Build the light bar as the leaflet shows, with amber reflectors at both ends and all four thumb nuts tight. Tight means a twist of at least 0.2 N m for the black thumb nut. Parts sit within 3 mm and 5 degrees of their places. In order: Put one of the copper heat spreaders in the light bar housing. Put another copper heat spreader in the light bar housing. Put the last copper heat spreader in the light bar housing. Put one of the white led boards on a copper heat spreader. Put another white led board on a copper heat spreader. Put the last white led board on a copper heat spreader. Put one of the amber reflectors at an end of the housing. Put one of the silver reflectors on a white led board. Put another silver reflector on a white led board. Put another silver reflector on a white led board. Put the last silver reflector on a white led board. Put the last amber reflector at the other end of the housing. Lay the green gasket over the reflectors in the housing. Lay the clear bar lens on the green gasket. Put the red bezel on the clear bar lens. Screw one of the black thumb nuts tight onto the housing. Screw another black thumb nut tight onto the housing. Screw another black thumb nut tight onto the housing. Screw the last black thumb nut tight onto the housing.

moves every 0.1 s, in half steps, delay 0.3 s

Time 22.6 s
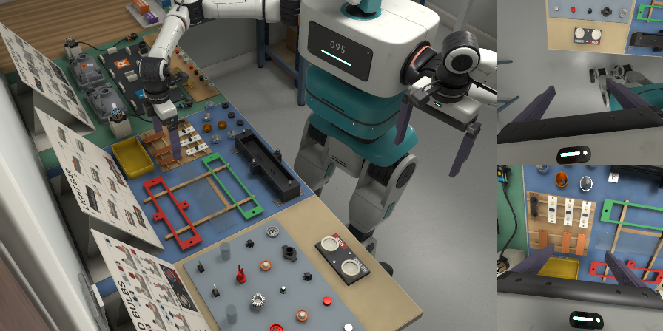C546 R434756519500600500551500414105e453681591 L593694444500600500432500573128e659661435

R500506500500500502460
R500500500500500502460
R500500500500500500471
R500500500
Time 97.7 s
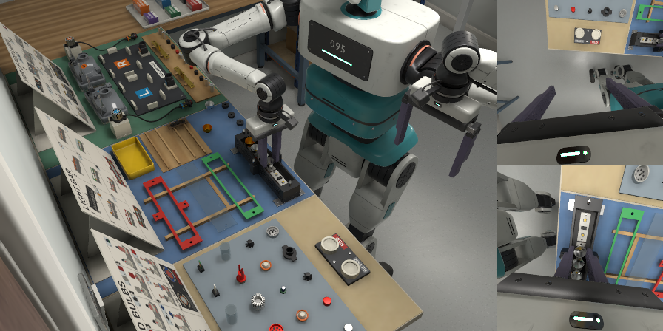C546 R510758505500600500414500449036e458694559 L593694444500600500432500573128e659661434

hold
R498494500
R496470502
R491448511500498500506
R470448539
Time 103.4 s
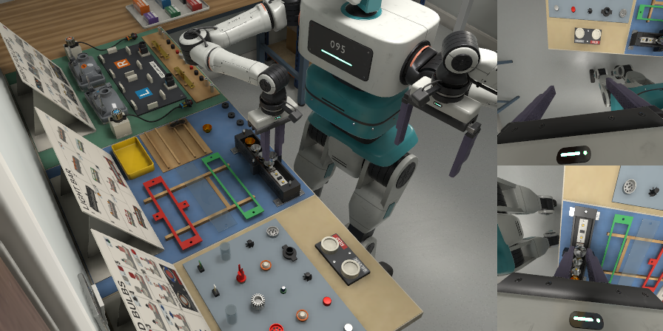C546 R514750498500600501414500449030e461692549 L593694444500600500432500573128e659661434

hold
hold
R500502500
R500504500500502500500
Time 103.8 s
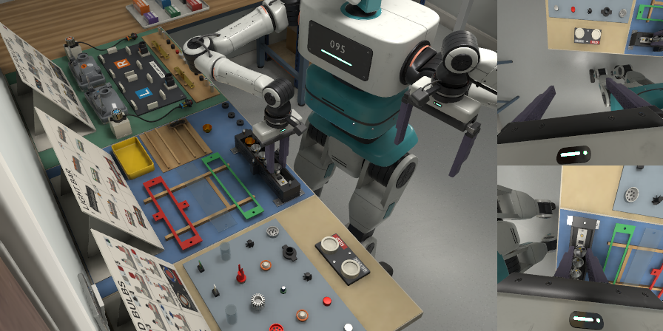C546 R514755496500600500414500449030e462694549 L593694444500600500432500573128e659661435

R500506500
R500508500
R500510500
R500510500
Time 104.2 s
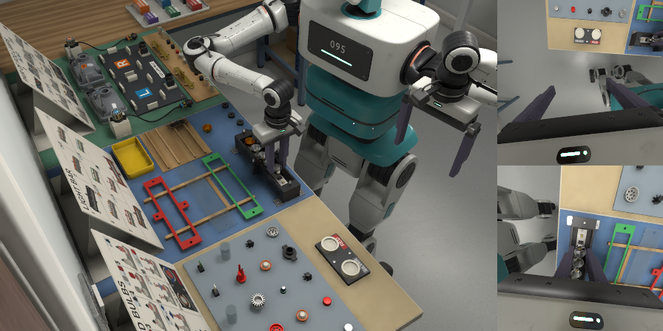C546 R515756496500600500414500450030e462694549 L593694444500600500432500573128e659661434

R500508500
R500508500
R500508500
R500500500
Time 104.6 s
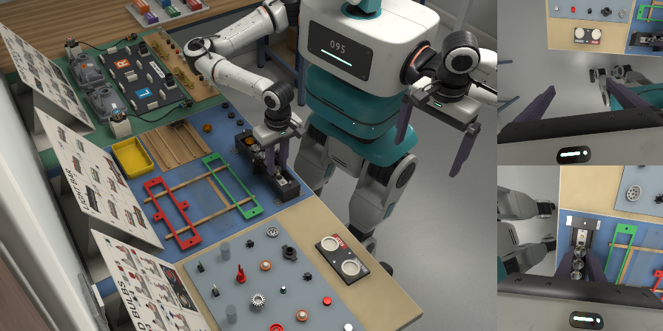C546 R515758496500600500414500450030e462695549 L593694444500600500432500573128e659661434

hold
hold
hold
hold
hold
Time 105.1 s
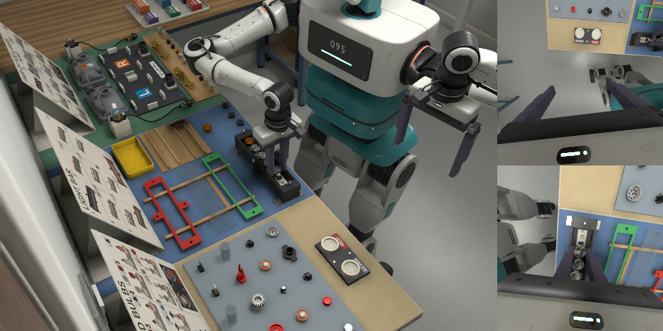C546 R515758496500600500414500450030e462695549 L593694444500600500432500573128e659661434

R500500500500500500510
R500500500500500500506
hold
hold
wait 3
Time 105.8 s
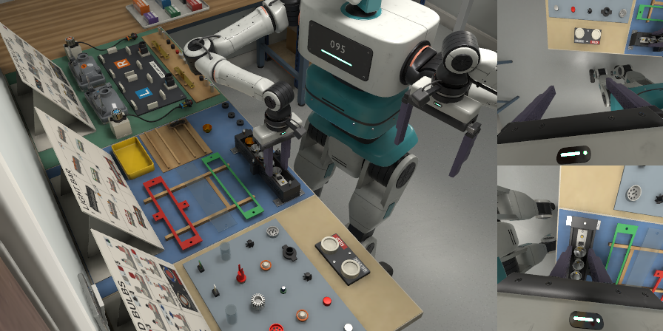C546 R515758496500600500414500450038e462695549 L593694444500600500432500573128e659661434

R494484505500504500500
R487460513500510500506
R467454535500520500500
R442464564500530500500
R424480582500536500500
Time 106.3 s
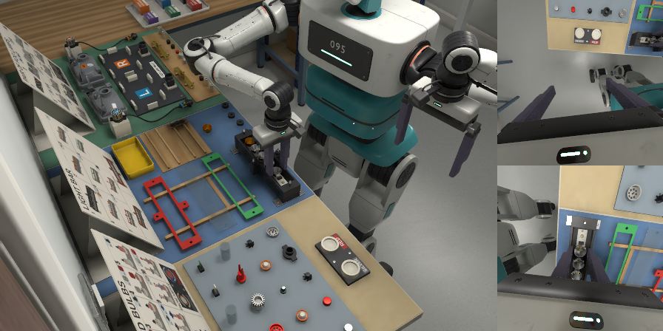C546 R514755497500600500413500451036e461693551 L593694444500600500432500573128e659661434

R419494589500542500500
R417504591502546500500
R417508591502546500500
R417508591502548500500
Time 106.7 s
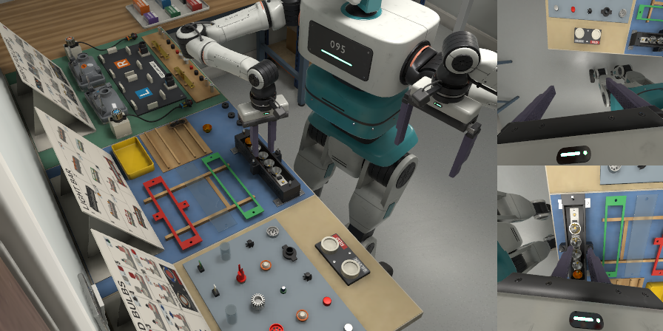C546 R501748511500600499404500473038e454690574 L593694444500600500432500573128e659661434

R419508591502548500500
R419508589502546500500
R417510589502544502500
R422522584502540502500
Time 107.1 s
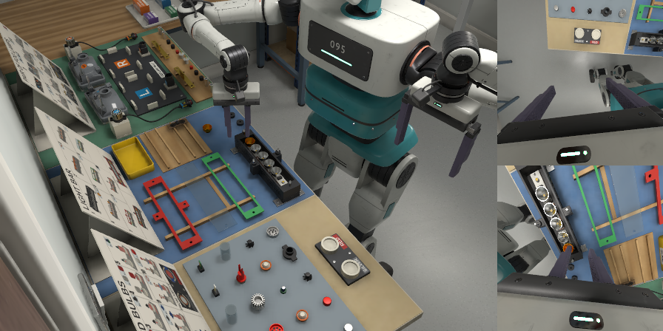C546 R483750531501600499400501509042e456687605 L593694444500600500432500573128e659661435

R431536575500534500500
R451542553500524500500
R475542527502514502500
R491530509502508502500
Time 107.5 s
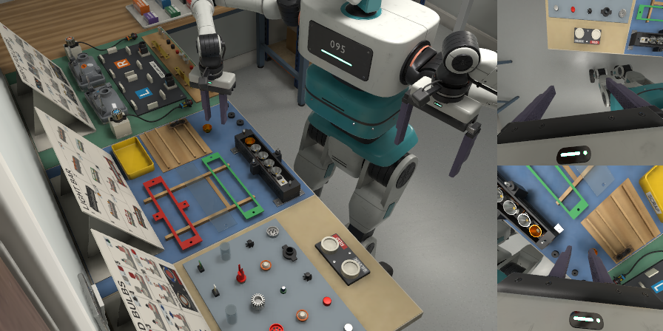C546 R466754550501600500408501540042e466681627 L593694444500600500432500573128e659661435

R498514502
hold
hold
R500502498
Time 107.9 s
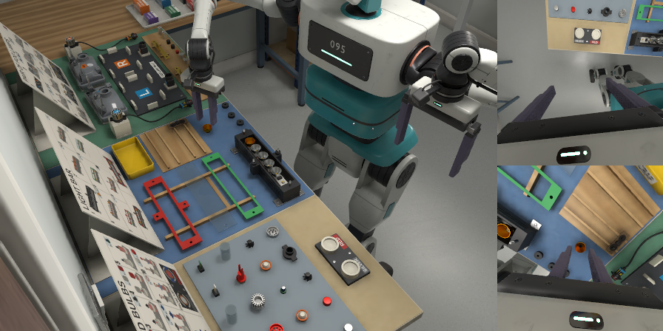C546 R460761555500600500413500549042e468681629 L593694444500600500432500573128e659661434

R500516496
R500530496
R500528498
R500518498498500500500
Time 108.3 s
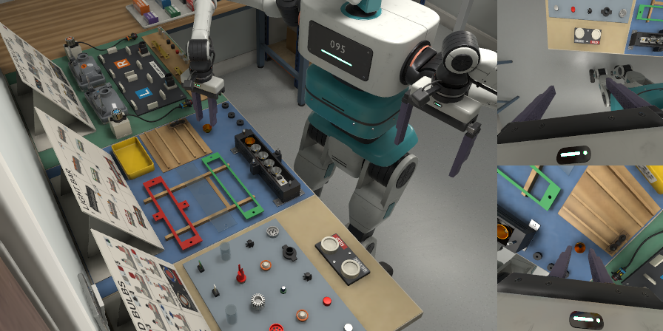C546 R460762555500600500413500549042e467682628 L593694444500600500432500573128e659661434

R500510500
R500504500500500500484
hold
hold
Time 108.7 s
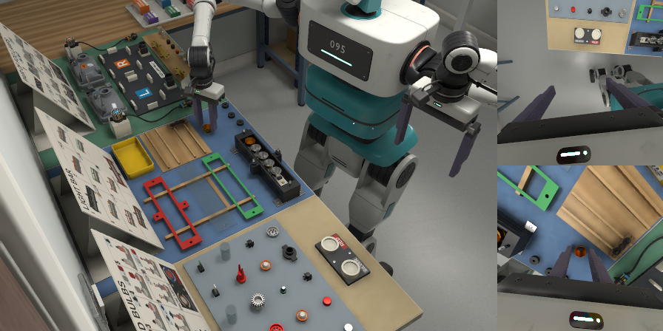C546 R460767555500600500413500549042e467683628 L593694444500600500432500573128e659661434

hold
hold
hold
R500494500
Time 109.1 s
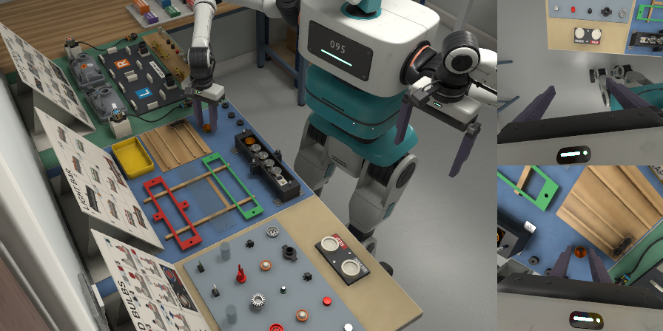C546 R460767555500600500413500549039e467683628 L593694444500600500432500573128e659661434

R500468500500498500494
R504438496500494500500
R522418478500484500500
R541412454500476500500e474496462
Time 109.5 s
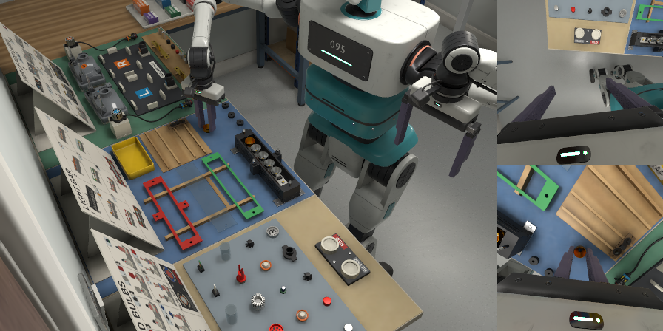C546 R460766555500600500413500549030e467682628 L593694444500600500432500573128e659661434

R563430429502468500500e454506424
R576452416502462500500
R583472407500460500500
R585484405500458498500
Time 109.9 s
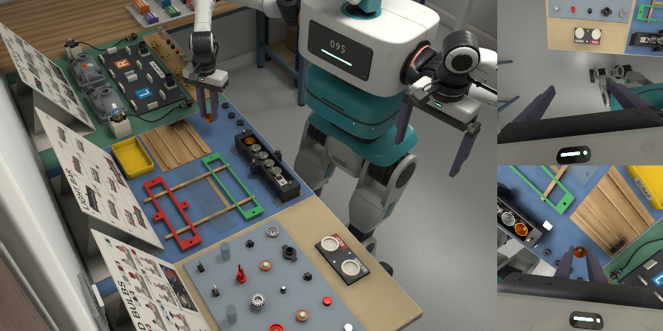C546 R466749548499600499407500537030e462681620 L593694444500600500432500573128e659661435

R587492403500456498500
R587496403500456498500e487510355
R587496405498456500500
R587496405498458500500
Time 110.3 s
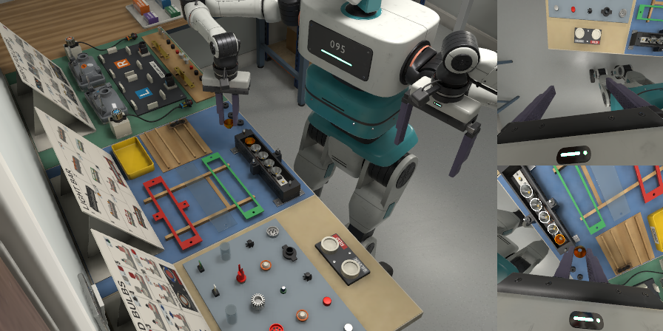C546 R484743527500600501400500506030e453686590 L593694444500600500432500573128e659661434

R587502403498460498500
R585512405498462498500
R576530414498466498500
R563548429498472498500
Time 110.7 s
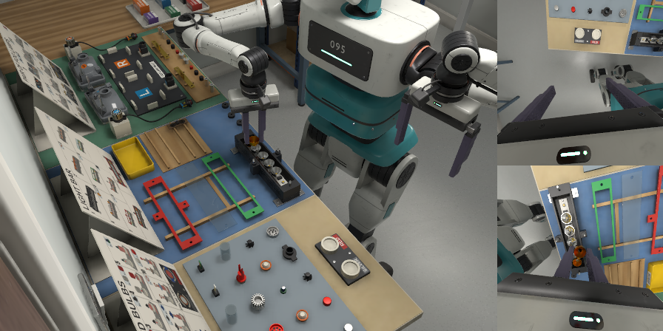C546 R503742506499600501403500474030e457687558 L593694444500600500432500573128e659661435

R538554456498480498500
R514548482496488500500
R502528496
hold
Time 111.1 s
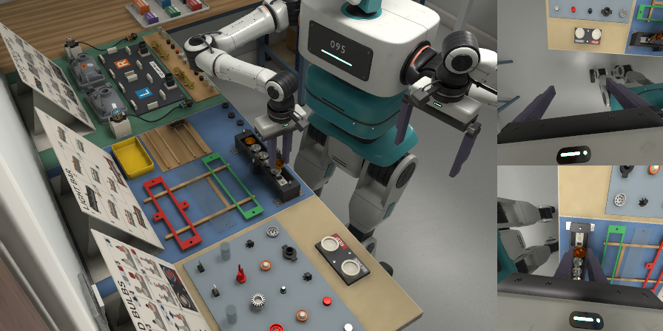C546 R519750489500600501412500452030e466691541 L593694444500600500432500573128e659661434

hold
hold
R500502500
R498504500502500498500
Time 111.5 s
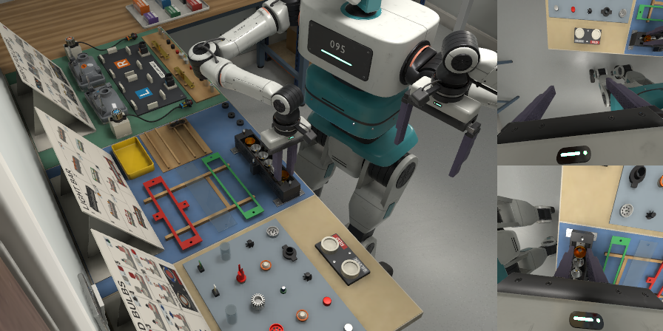C546 R519755488500600500414499449030e466693541 L593694444500600500432500573128e659661435

R498508500
R500510500
R500510500
R500510500
R500510500
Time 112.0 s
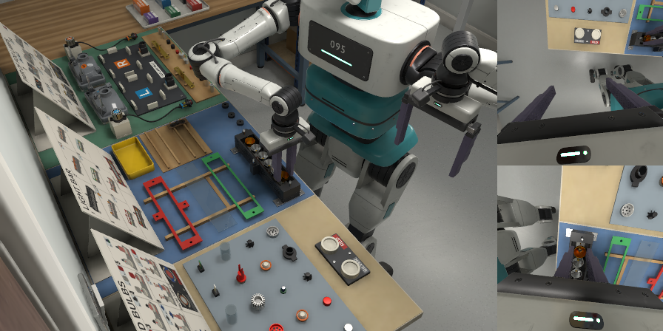C546 R519756488501600500414501449030e466694542 L593694444500600500432500573128e659661434

R500510500
R500508500
R500500500
hold
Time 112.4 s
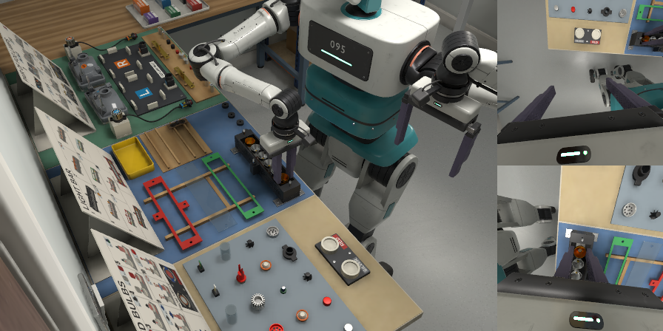C546 R519758488501600500414501449030e466695542 L593694444500600500432500573128e659661435

hold
hold
hold
hold
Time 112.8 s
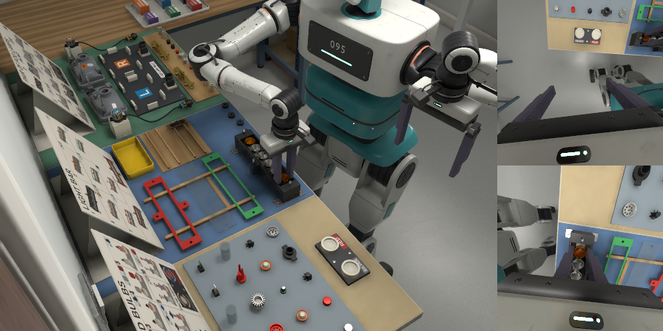C546 R519758488501600500414501449030e466695542 L593694444500600500432500573128e659661434

R500500500500500500510
R500500500500500500506
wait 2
R498500500
R488490501
R472478501500500500486
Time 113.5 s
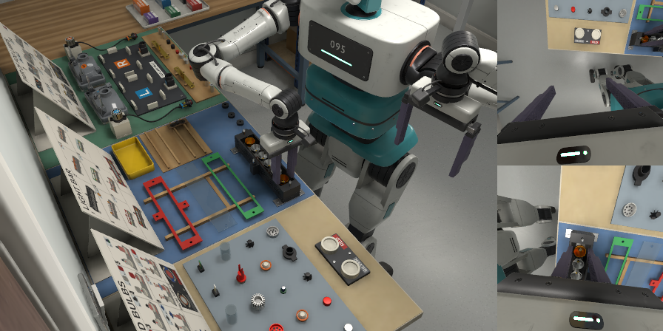C546 R519758488501600500414501449036e466695542 L593694444500600500432500573128e659661435

R440482504
R406496508
R394510507
R400522506
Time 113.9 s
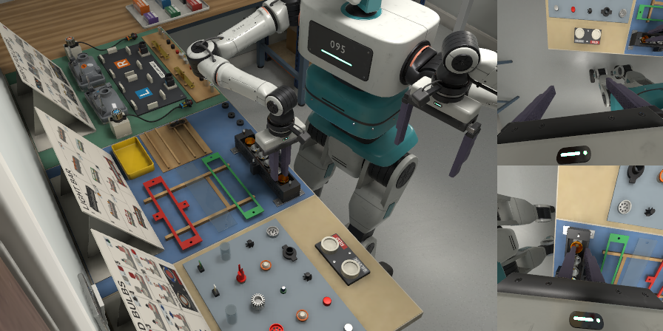C546 R512755489500600500414501449022e463692546 L593694444500600500432500573128e659661434

R430532505500500502500
R464534504
R488524501
hold
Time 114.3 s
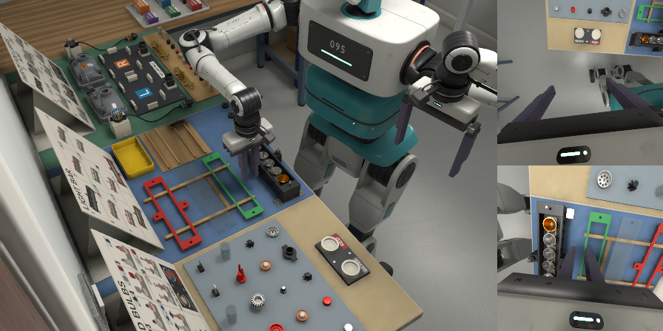C546 R492759490501600500414501449022e458692557 L593694444500600500432500573128e659661434

hold
hold
R500518498
R500534498
R502530500500502500500
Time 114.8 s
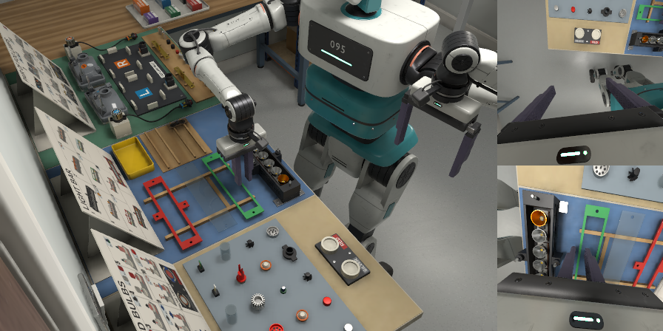C546 R491762490500600500414500449022e458694558 L593694444500600500432500573128e659661434

R502518500
R500510500
R500504500500500500478
hold
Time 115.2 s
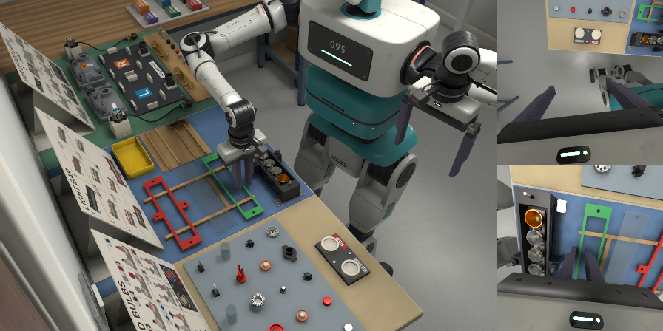C546 R491767490500600500414500449022e459696558 L593694444500600500432500573128e659661435

hold
hold
hold
hold
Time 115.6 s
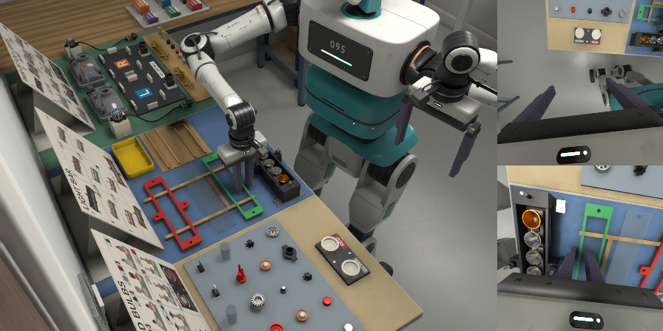C546 R491768490500600500414500450008e459697558 L593694444500600500432500573128e659661435

R500496500
R500472502
R507444505
R526424513
R547418527
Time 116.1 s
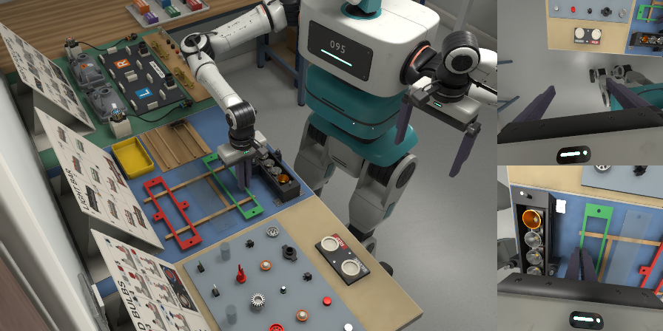C546 R491767490500600500414500450006e459695558 L593694444500600500432500573128e659661435

R569434543
R584458552
R586482552
R575500543
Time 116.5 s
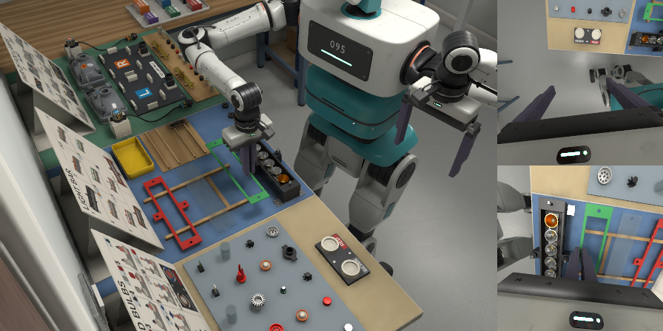C546 R498751494500600499414499450006e457689557 L593694444500600500432500573128e659661434

R549516527
R524524514
R509520505
R502510502
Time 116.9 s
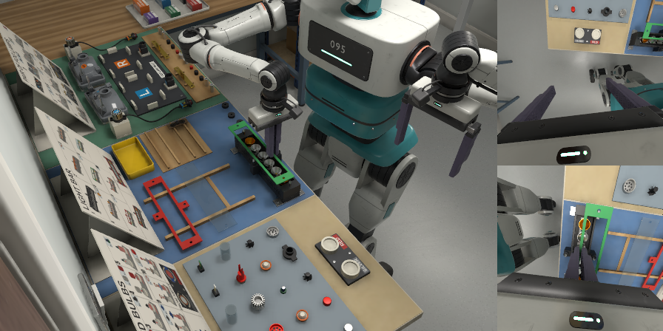C546 R515748504499600500414499449006e459690553 L593694444500600500432500573128e659661435

hold
hold
hold
hold
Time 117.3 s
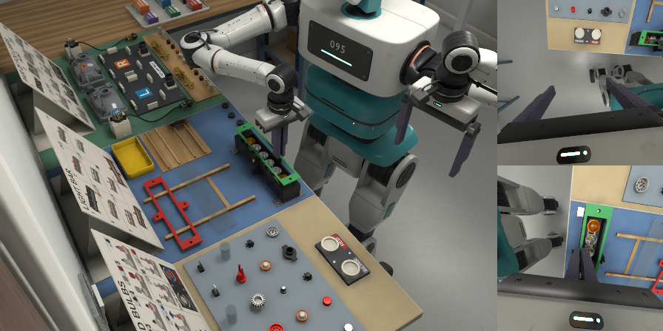C546 R517751506500600500414500450006e459692554 L593694444500600500432500573128e659661435

R500504498500498500500
R500508498
R500510500
R500510500
R500510500
R500510500
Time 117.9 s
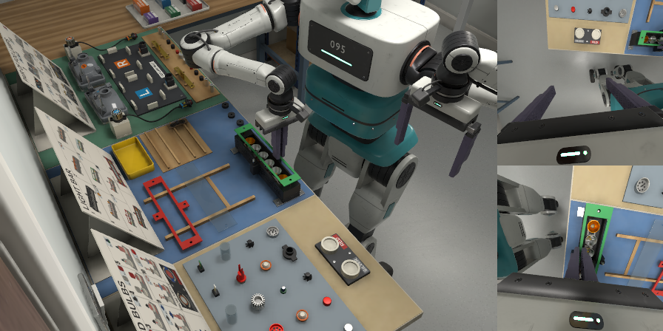C546 R516753505500600500414500449006e460693554 L593694444500600500432500573128e659661435

R500510500
R500508500
R500508500
R500510500
